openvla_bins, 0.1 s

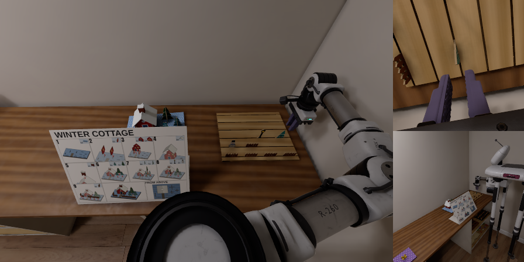R 414 -23 726, 0 61 79, -2 -79 61, 18. Base. Head 0 53. Camera 665, 0 -61 -80

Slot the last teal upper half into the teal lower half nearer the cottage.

129 129 128 127 128 129 42 128 128 128 128 128
